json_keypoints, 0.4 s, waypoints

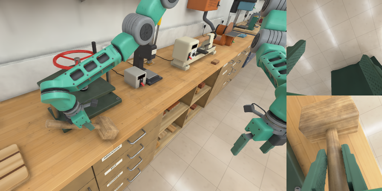R 258 -609 965, -17 31 -94, 87 50 0, 27. L 476 -25 1070, 0 0 -100, 0 100 0, 104. Base. Camera 711 -455 1499, -78 13 -61, 10 99 7
{"right": {"points": [278.5, -645.9, 1077.3, 237.4, -620.5, 965.0, 277.9, -597.4, 965.1]}, "left": {"points": [475.8, -25.4, 1189.7, 475.8, 36.7, 1069.7, 475.8, -87.3, 1069.7]}, "base": [0.0, 0.0, 0.000]}

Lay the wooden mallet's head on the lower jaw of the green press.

{"right": {"points": [287.5, -608.5, 1071.0, 232.0, -583.9, 967.0, 243.0, -566.9, 967.1]}, "left": {"points": [476.1, -25.8, 1190.1, 476.1, 36.2, 1070.1, 476.1, -87.8, 1070.1]}, "base": [0.0, 0.1, 0.000]}
